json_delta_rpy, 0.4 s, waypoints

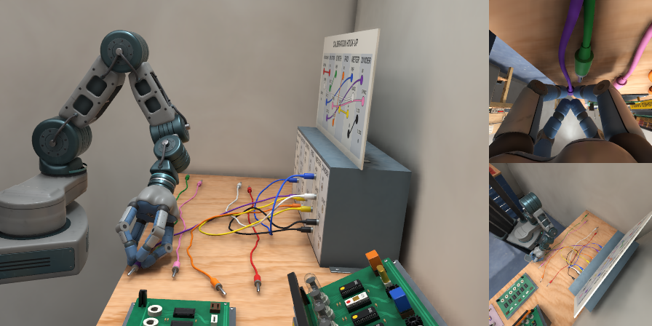R 256 -179 30, -42 -63 -66, 34 -78 53, 11, tips 0 -19 156, 19 0 156, 0 11 152, -11 0 152. Base. Camera 87 -1054 447, 40 89 -23, 92 -39 6

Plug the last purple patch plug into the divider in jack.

{"arm": {"position": {"x": 10.8, "y": 3.0, "z": 40.4}, "rotation": {"roll": 0.0, "pitch": 0.0, "yaw": 2.5}, "grip": 0.00, "thumb": {"thumb_x": 0.0, "thumb_y": 6.9, "thumb_z": -3.4}, "index": {"index_x": -10.6, "index_y": 0.0, "index_z": -5.3}, "middle": {"middle_x": 0.0, "middle_y": -1.7, "middle_z": -1.2}, "ring": {"ring_x": 1.7, "ring_y": 0.0, "ring_z": -0.9}}}
